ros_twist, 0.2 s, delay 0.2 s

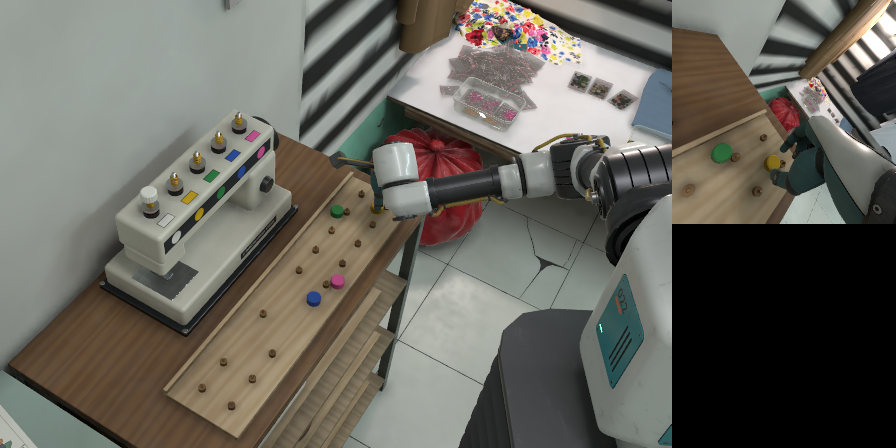R 272 -608 51, 0 0 -100, -11 -99 0, 16, tips 15 25 125, 15 68 125, 6 43 74, -10 40 66, -21 39 59. Base. Camera 439 495 1207, -5 -66 -75, -100 0 7

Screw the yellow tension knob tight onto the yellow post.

twist: {linear: {x: 0.002, y: 0.001, z: -0.028}, angular: {x: 0.00, y: 0.00, z: 0.00}}
gripper: {position: 0.016}
thumb: {thumb_x: 0.000, thumb_y: 0.000, thumb_z: 0.000}
index: {index_x: 0.000, index_y: 0.000, index_z: 0.000}
middle: {middle_x: 0.000, middle_y: 0.000, middle_z: 0.000}
ring: {ring_x: 0.000, ring_y: 0.000, ring_z: 0.000}
little: {little_x: 0.000, little_y: 0.000, little_z: 0.000}
cmd_vel: {linear: {x: 0.000, y: 0.000}, angular: {z: 0.00}}
